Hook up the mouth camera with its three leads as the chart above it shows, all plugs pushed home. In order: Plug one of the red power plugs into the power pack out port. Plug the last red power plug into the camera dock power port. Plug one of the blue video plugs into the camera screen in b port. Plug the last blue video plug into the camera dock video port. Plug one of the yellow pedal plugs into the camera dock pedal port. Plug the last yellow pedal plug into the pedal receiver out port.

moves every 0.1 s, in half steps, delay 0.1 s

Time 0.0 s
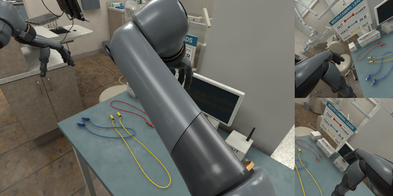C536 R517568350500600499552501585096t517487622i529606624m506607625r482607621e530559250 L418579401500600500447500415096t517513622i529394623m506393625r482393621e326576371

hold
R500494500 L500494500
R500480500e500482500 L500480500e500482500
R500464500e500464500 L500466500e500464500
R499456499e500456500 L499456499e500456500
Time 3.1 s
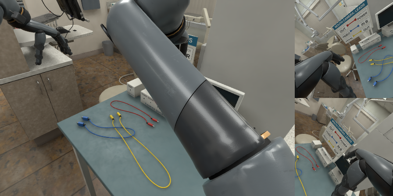C536 R516555358510599512535485593071t517487622i529605624m506544575r487540567e530548250 L418567401500600500447499415096t517513622i529394623m506393625r482393621e326564371

R479486542525460471500e500504494
R474482545526456464500e502506493
R471478542529454455500e502508493
R467474540532450447500e502510493
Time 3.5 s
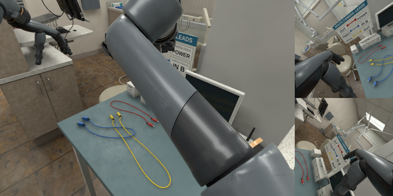C536 R512551368526590534501465594071t517487622i529605624m506544575r487540567e530549249 L418567401500600500447499415096t517513622i529394623m506393625r482393621e326564371

R467470538532446433500e502508493
R468466533534446417500e502508493
R470468526536450404500e502508493
R477472519534456397500
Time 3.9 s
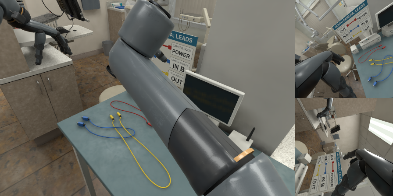C536 R506543378544559567445459573071t517487622i529605624m506544575r487540567e530550248 L418567401500600500447500415096t517513622i529394623m506393625r482393621e326564371

R483474514535464392500
R487480510533470387500
R484488507532474383500
R479496504532478380500
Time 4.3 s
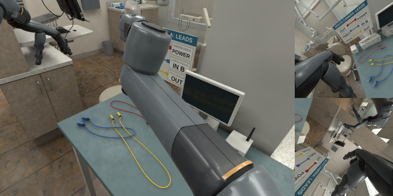C536 R501536382545499589411506545071t517487622i529605624m506544575r487540567e530552247 L418567401500600500447499415096t517513622i529394623m506393625r482393621e326564370

R475508500531478382500 L500500500
R469520497529478383500
R465534492529476383500
R462550489528474385500
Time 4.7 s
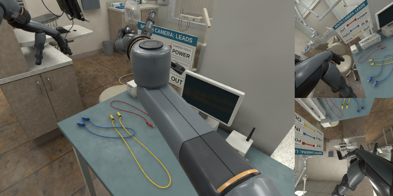C536 R494535382504452587440569541071t517487622i529605624m506544575r487540567e530552246 L418567401500600500447499415096t517513622i529394623m506393625r482393621e326564371

R462566484525472387500e499502496
R461580479522468390500e499496493
R465590475520466394500e499498496
R475598471517464400500e500500494
